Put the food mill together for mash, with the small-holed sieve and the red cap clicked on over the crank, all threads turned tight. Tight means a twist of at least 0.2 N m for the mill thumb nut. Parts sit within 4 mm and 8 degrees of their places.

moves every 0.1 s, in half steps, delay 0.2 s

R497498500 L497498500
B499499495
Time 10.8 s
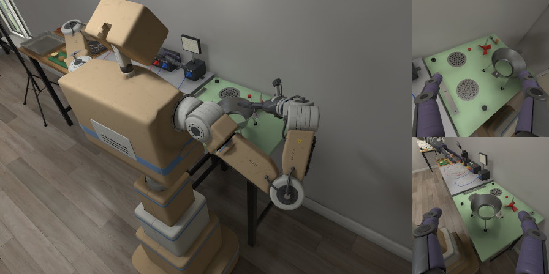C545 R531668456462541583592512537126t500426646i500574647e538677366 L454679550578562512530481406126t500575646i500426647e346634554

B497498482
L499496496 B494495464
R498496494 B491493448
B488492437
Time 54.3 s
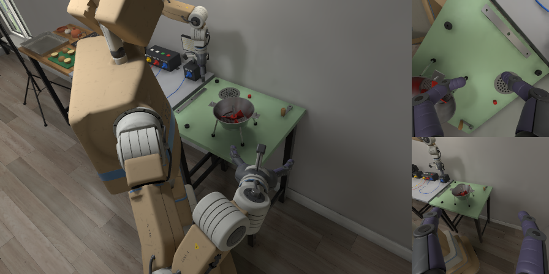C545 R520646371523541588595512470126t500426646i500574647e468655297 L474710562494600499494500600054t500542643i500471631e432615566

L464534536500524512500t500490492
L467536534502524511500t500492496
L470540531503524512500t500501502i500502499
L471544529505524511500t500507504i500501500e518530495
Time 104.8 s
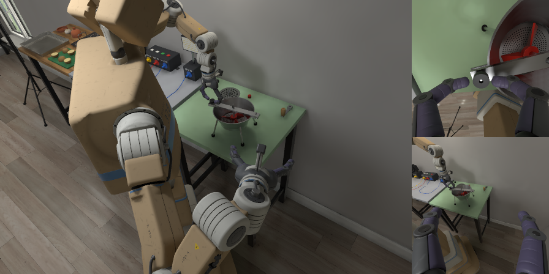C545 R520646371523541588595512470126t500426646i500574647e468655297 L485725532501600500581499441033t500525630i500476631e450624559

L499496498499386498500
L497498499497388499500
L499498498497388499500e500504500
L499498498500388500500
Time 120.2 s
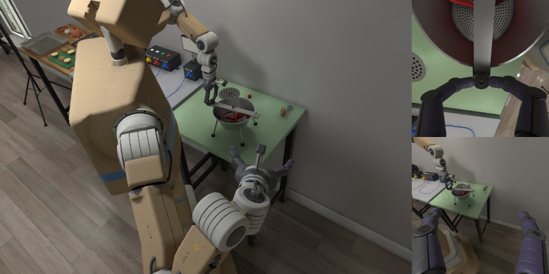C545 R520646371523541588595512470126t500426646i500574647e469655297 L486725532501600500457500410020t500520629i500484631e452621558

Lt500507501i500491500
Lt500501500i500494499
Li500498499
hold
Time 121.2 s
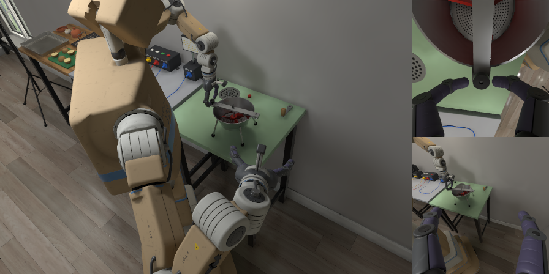C545 R520646371523541588595512470126t500426646i500574647e469655297 L486726532501600500456500410035t500526630i500475630e452621558

L498438501
L498434501501500502500
L497446499
L497462499
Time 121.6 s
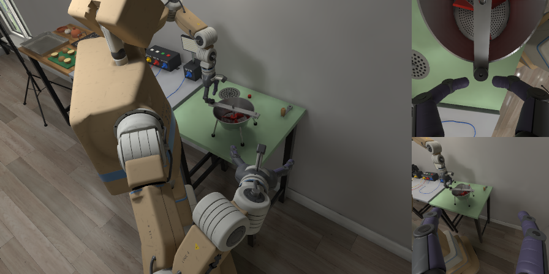C545 R520646371523541588595512470126t500426646i500574647e469655297 L486718532501600500456500410034t500526630i500475630e450617559

hold
hold
hold
hold
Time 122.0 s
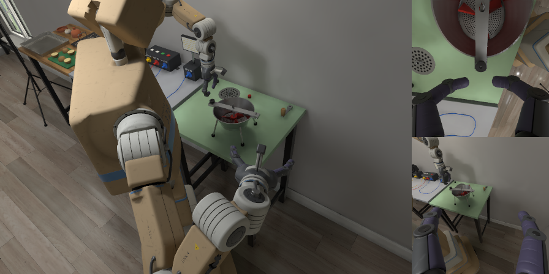C545 R520646371523541588595512470126t500426646i500574647e469655297 L486710532500600500456500410034t500526630i500475630e449613560

hold
B506502499
B515506498
B525509496
B533512495
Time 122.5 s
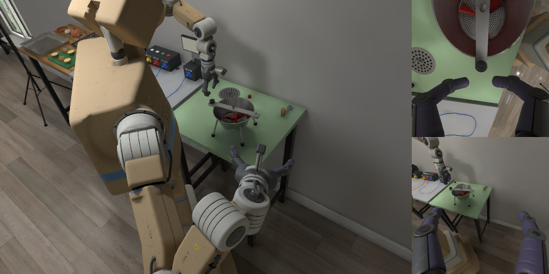C545 R521646371523540588595512470126t500426646i500574647e469655297 L486710532500600500456501410034t500526630i500475630e450613560

B538514494
B539515494
B536514495
B530511496
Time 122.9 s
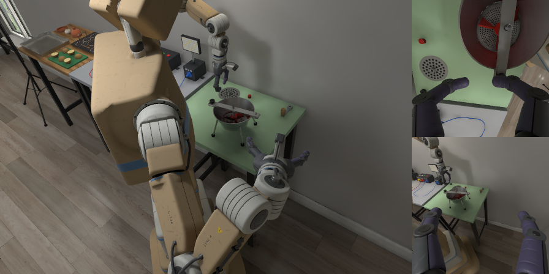C545 R533646379524541588594512468126t500426646i500574647e479655304 L501710540500600500455500411034t500526630i500475630e463613567

B521508497
hold
hold
hold
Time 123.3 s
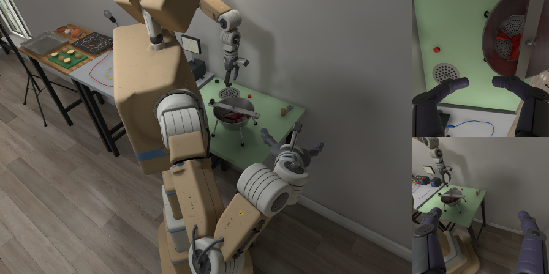C545 R542646385525541588594512467126t500426646i500574647e488655311 L512711547500600500453500411034t500526630i500475630e475613575

hold
hold
hold
hold
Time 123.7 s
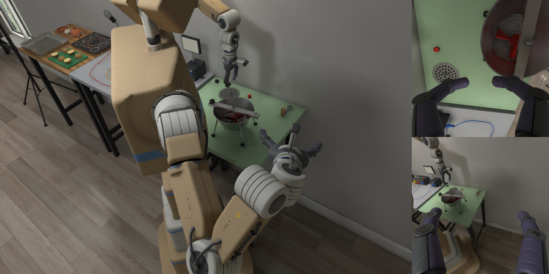C545 R541646384525540588594512467126t500426646i500574647e488655312 L511710546500600500454500411034t500526630i500475630e475613575

hold
hold
hold
hold
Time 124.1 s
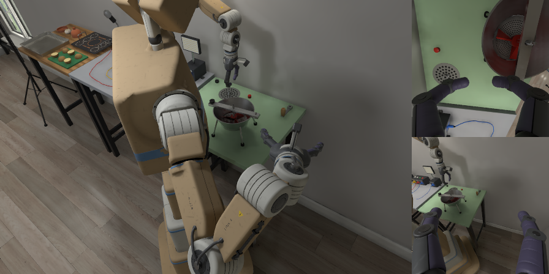C545 R542646384525541588594512467126t500426646i500574647e488655312 L511710546500600500454500411034t500526630i500475630e475613575

L498498501500484500500
L497498500500464500500
L496498501500440500500
L496498501500418500500
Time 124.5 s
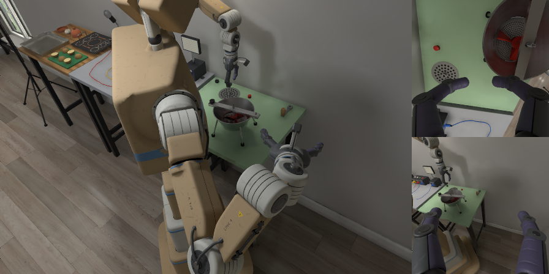C545 R542646384525541588594512467126t500426646i500574647e488655311 L511710546500600500460500408034t500526630i500475630e475613575

L496498501500406500500
L497498500500408500500
L497498500500424497500
L496498501500442497500e498496501
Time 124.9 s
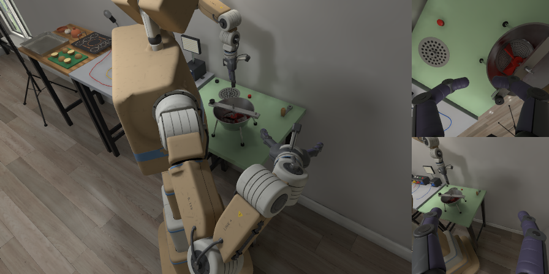C545 R542646384525541588594512467126t500426646i500574647e488655311 L511710546500600500516500401034t500526630i500475630e475615575

L494498509502466499500
L492500520500480497500
L487504538504484495500
L483504556506482491500
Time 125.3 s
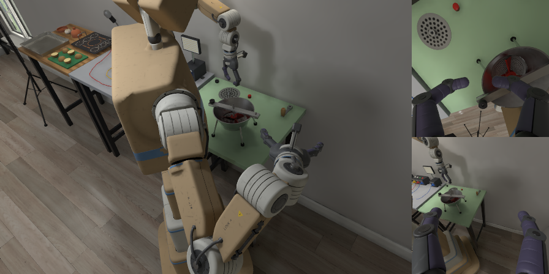C545 R542646384525541588594512467126t500426646i500574647e488655312 L511710547501600501550500414034t500526630i500475630e474614576

L478506576509474489500
L476508588510470486500
L475512593512466486500
L475518593514466488500
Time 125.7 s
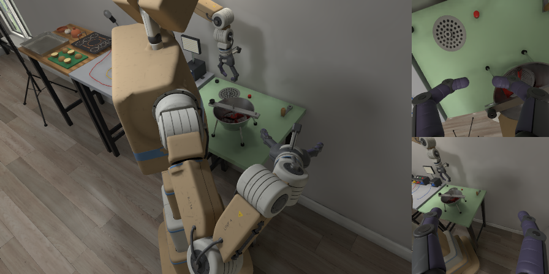C545 R542646384525541588594512467126t500426646i500574647e488655312 L508712558506600505561500421034t500526630i500475630e465616580

L477526589515464487500
L477534586516464489500
L475544583516464489500
L477550579518466490500
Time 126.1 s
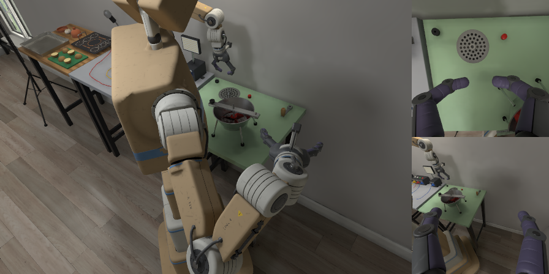C545 R542646385525541588594512467126t500426646i500574647e488655312 L503717579513598517581500441034t500526630i500475630e452620583

L479554578518466490500
L481556577519466492500e510532498
L479556575519466492500e520538493
L479558575520464493500e530542491
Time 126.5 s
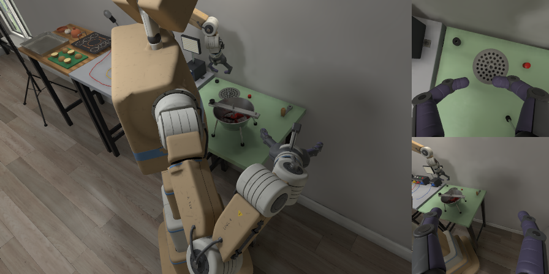C545 R542646385525541588594512467126t500426646i500574647e488655312 L499727597512594532593500463034t500526630i500475630e449624583

L483556573518466495500e544542486
L483558570518468497500e551546482
L484558565518470497500e553554475
L486558554515474497500e550560470
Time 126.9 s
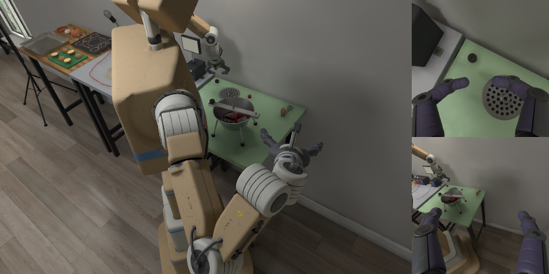C545 R542646385525541588594512467126t500426646i500574647e488655311 L494740613505589546599501487034t500526630i500475630e455632582

L490550538512480499500
L492542527507486500500
L495530513504490499500
L496518505
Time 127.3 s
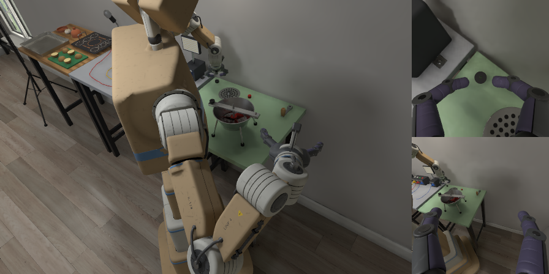C545 R542646385525541588594512467126t500426646i500574647e488655312 L491751625497584554600500505034t500526630i500475630e465643576

L500508500502498499500
hold
L499498498
hold
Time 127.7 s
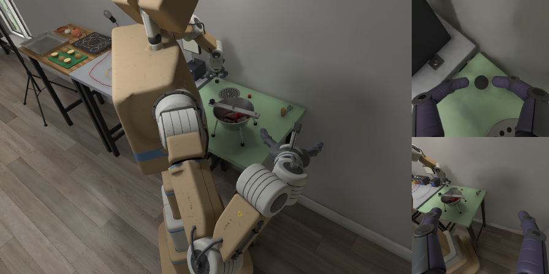C545 R542646385525541588594512467126t500426646i500574647e488655312 L491755626496583556600500508034t500526630i500475630e468649572

hold
L499504498
L499510498
L498520497
L498524497
L496522498501500502500
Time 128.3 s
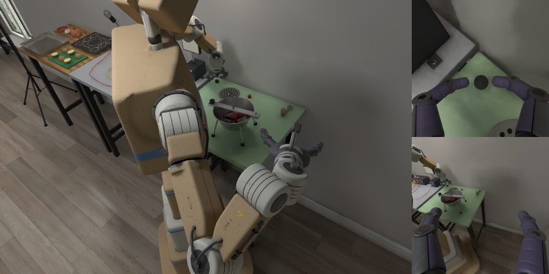C545 R542646385525541588594512467126t500426646i500574647e488655312 L491756626496583556600500508034t500526630i500475630e468651571

L497514500
L499506498
hold
hold
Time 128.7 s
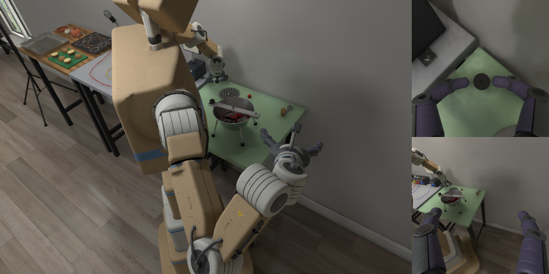C545 R542646385525541588594512467126t500426646i500574647e488655312 L491761626495583556600501508034t500526630i500475630e470656568

hold
Lt500496500i500505500
hold
Lt500496500
Lt500497500i500505500
Li500505500
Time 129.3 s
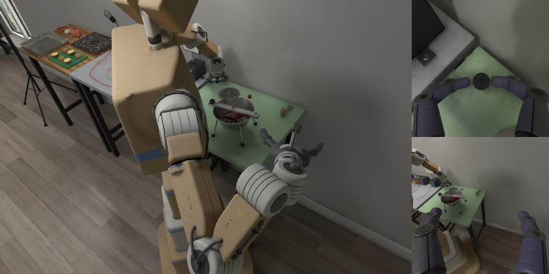C545 R542646385525541588594512467126t500426646i500574647e488655312 L491761626495583556600500508029t500523630i500478630e470657567

Lt500497500
Lt500498498i500505497
Lt500491495i500515491
Lt500485490i500524483
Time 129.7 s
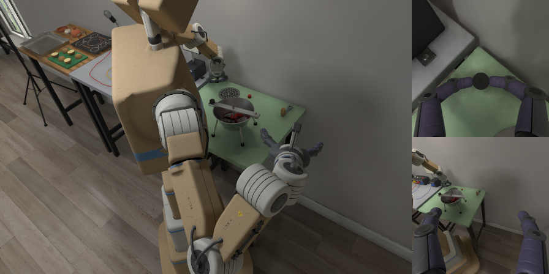C545 R542646385525541588594512467126t500426646i500574647e488655312 L491761626495583556600500508023t500521630i500482631e470657567

Lt500484490i500525483
Lt500482491i500527483
hold
Li500527482
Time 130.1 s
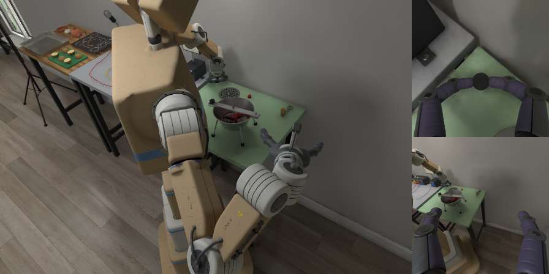C545 R542646385525541588594512467126t500426646i500574647e488655312 L491761626495583556600500508020t500519628i500483629e470657567

Lt500483490
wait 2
L499492498
L499484498
L497470500
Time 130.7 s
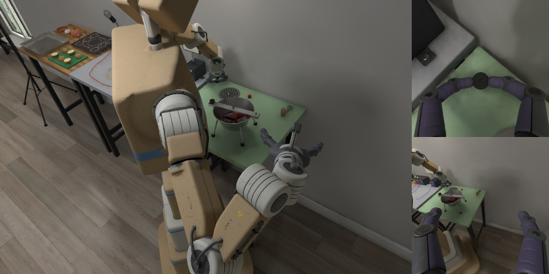C545 R542646385525541588594512467126t500426646i500574647e488655312 L491761626495583556600500508020t500519629i500483630e470657567

L497454500
L497432500
L499414498
L499400498
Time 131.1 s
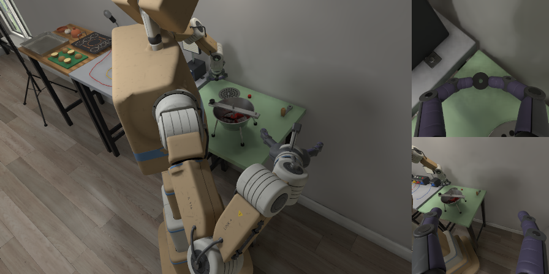C545 R542646385525541588594512467126t500426646i500574647e488655312 L491757626495583556600500508020t500519629i500483630e468651571

L497390500
L497384500
L499386498
L497400500500498500500
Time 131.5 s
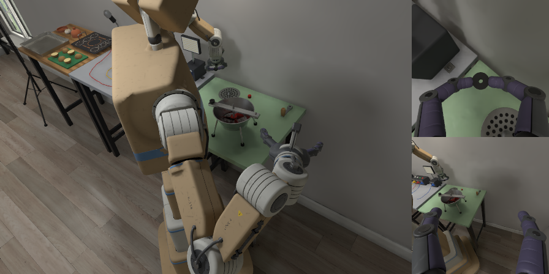C545 R542646385525541588594512467126t500426646i500574647e488655312 L491737626495583556600500508020t500519629i500483630e460635580

L497416500
L499438498
L500460500
L498480501
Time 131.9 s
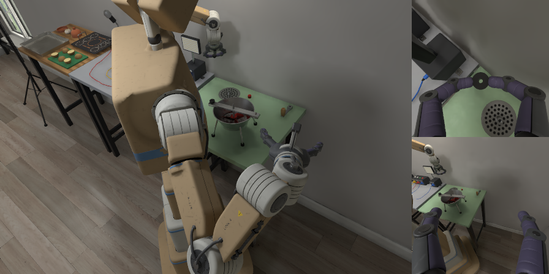C545 R542646385525541588594512467126t500426646i500574647e488655312 L491716626496583556600499508020t500519629i500483630e450626583

L497492500
hold
hold
hold
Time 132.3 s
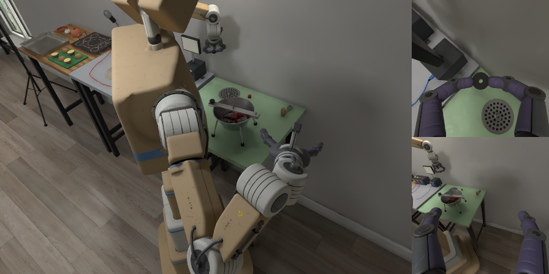C545 R542646385525541588594512467126t500426646i500574647e488655311 L491712626495583556600500509020t500519629i500483630e449624583

hold
L500496497i500528480
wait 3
B500497498
B498488492
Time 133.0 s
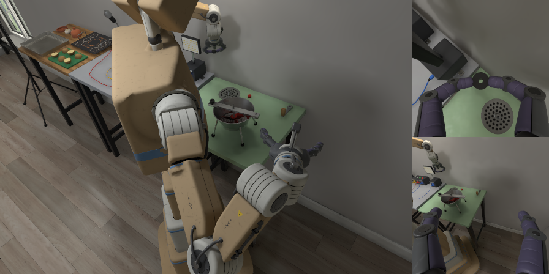C545 R542646385525541588594512467126t500426646i500574647e488655312 L491711626495583556600500509020t500519629i500483630e449624583

B495476485
B493464477
B491455471
B490448466
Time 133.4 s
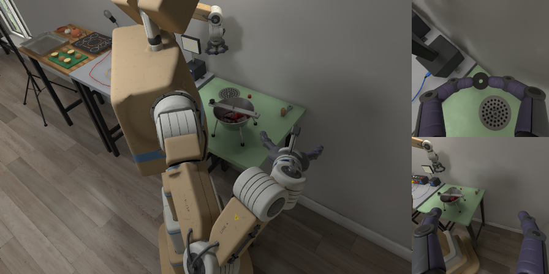C545 R541646379527541587593512465126t500426646i500574647e485655306 L495712621496583556600500507020t500519629i500483630e453624578

B489446465
B489446465
B490452469
L496502504 B492458472
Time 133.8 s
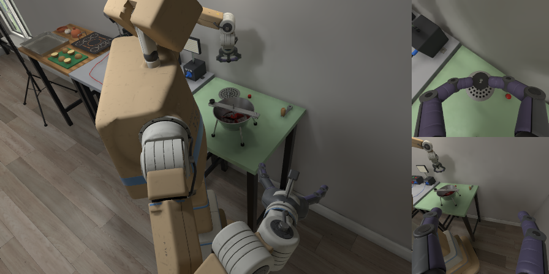C545 R535646349535541584589512457126t500426646i500574647e473655283 L512711594501583556600500497020t500519629i500483630e465624557

B495470480
B497482488
hold
hold
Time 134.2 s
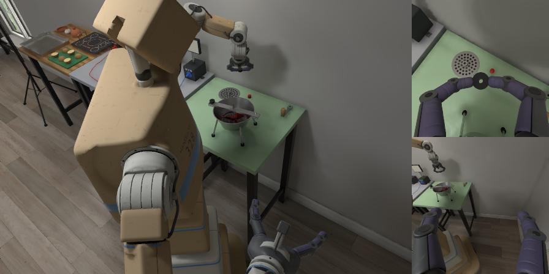C545 R527646324542540581586512450126t500426646i500574647e461655264 L524711571506583556599500490020t500519629i500483630e475624538

hold
hold
hold
hold
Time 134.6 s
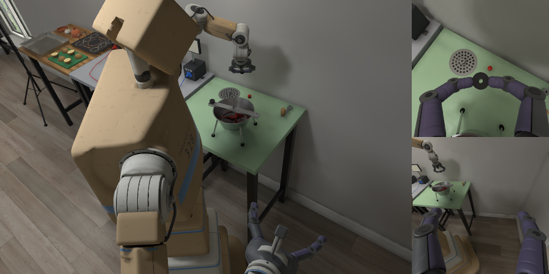C545 R527646324542541581585512449126t500426646i500574647e460655262 L525712570506583556599500489020t500519629i500483630e476624536

hold
hold
E501500
E516498
